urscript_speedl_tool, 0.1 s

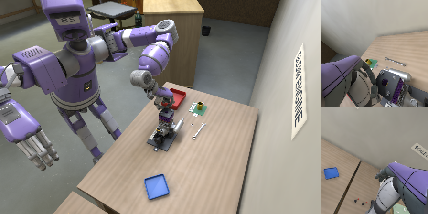R -312 410 299, 0 100 0, 79 0 -61, 96, tips 15 -12 123, 21 106 124, 4 106 125, -13 107 122. L 16 638 685, -1 100 -1, -88 -1 -47, 0, tips 18 -36 106, 20 -56 108, 6 -45 63, -10 -42 56. Base. Camera 796, 0 68 74, 100 1 0

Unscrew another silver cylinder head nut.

speedl(in_tool([0.000, 0.000, 0.000, 0.00, 0.00, 0.00]), a=5) # right
rq_move(0) # right
set_thumb([0.000, 0.000, 0.000]) # right
set_index([0.000, 0.000, 0.000]) # right
set_middle([0.000, 0.000, 0.000]) # right
set_ring([0.000, 0.000, 0.000]) # right
speedl(in_tool([-0.005, 0.001, 0.000, 0.01, 0.02, -1.82]), a=5) # left
rq_move(255) # left
set_thumb([0.000, 0.000, 0.000]) # left
set_index([0.000, 0.000, 0.000]) # left
set_middle([0.000, 0.000, 0.000]) # left
set_ring([0.000, 0.000, 0.000]) # left
set_base([0.000, 0.000, 0.00])
